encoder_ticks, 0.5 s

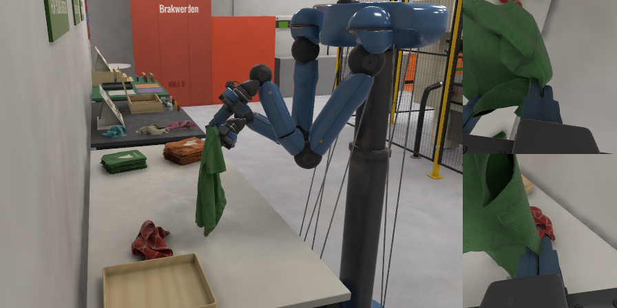R joints -14 -5 125 13 -61 -44, 542 -55 302, 77 40 -50, 62 -64 44, 6. L joints -23 22 133 -13 -111 108, 547 71 443, 70 -7 -71, 71 11 70, 3. Torso joints 788. Base. Camera 908 1433 800, -28 -91 -31, -96 30 0
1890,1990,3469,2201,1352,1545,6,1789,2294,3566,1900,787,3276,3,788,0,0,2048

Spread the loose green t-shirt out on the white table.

1887,2057,3528,2113,1170,1453,0,1796,2294,3566,1890,787,3244,1,789,0,0,2048
